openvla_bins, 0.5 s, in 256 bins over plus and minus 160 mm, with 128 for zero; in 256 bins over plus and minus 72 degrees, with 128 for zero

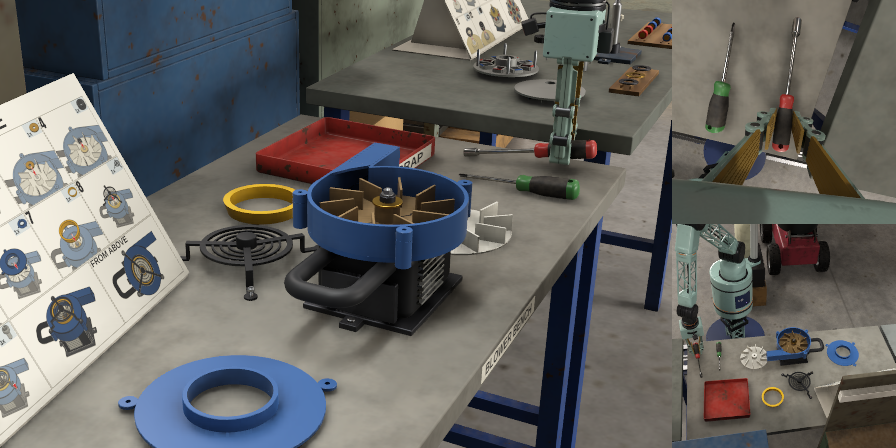R 388 -133 1709, -1 92 40, 35 -37 86, 31. Base. Camera 603, 0 -92 -40

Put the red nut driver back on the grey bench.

130 137 132 128 128 128 0 128 128 128
